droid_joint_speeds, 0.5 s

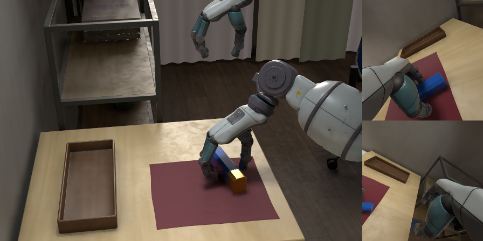R joints 109 31 -107 122 48 -80 100, 601 20 237, 0 0 -100, 100 0 0, 60, tips 21 18 153, 30 98 155, 6 98 154. L joints 21 34 -24 120 4 -88 56, 580 260 29, -1 1 -100, -91 -41 0, 64, tips 21 -16 153, 30 -100 155, 6 -100 154. Torso joints 534. Camera 615 1312 757, 6 -87 -49, -100 -6 -2

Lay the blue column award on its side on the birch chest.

[0.00, 0.00, 0.00, 0.00, 0.00, 0.00, 0.00, 0.50, 0.000, 0.000, 0.000, 0.000, 0.000, 0.000, 0.000, 0.000, 0.000, 0.00, 0.00, 0.00, 0.00, 0.00, 0.00, 0.00, 0.65, 0.001, -0.027, 0.000, 0.000, 0.022, 0.000, 0.000, 0.021, 0.000, 0.000]
